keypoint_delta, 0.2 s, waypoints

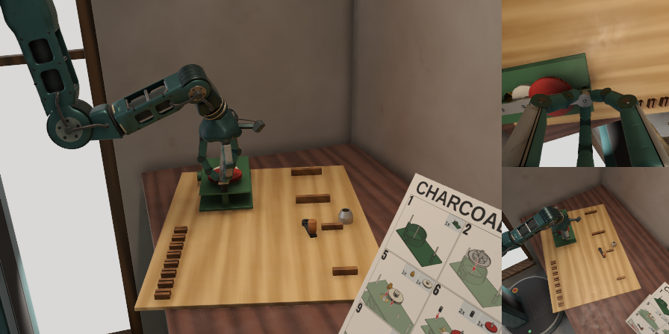R -90 462 1137, -1 100 0, -63 0 -78, 18, tips 0 -19 152, 15 9 151, -14 8 152. Base. Camera 562, -2 37 93, 100 5 0

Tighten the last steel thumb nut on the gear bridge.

R500499500506500489498500511t500528484i470482476m532481474 B500500500
